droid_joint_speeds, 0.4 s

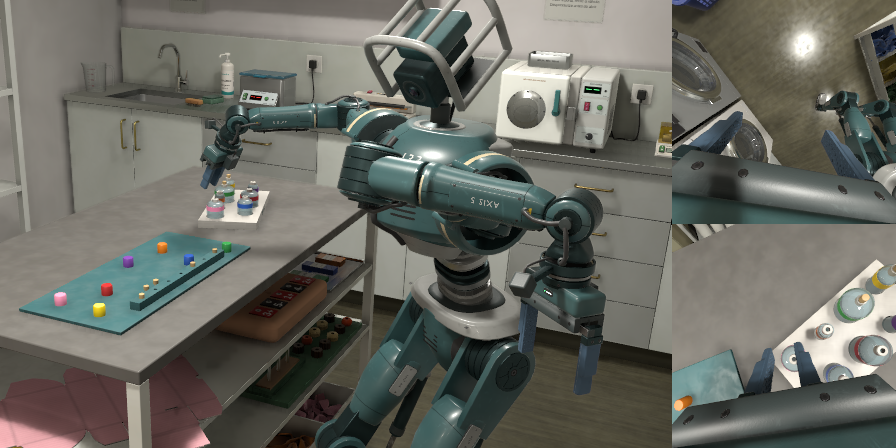R joints 82 108 -86 93 -106 65 43, 313 -708 119, 27 -38 -89, -81 -59 1, 29. L joints 109 13 79 112 70 88 53, 164 571 203, 0 0 -100, 0 -100 0, 110. Torso joints 385. Base. Camera 817 1320 706, -38 -87 -32, -92 39 4

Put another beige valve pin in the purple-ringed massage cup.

[-0.10, -0.24, 0.13, 0.49, -0.23, 0.23, 0.63, 0.74, 0.00, 0.00, 0.00, 0.00, 0.00, 0.00, 0.00, 0.00, 0.000, 0.000, 0.000, 0.000]
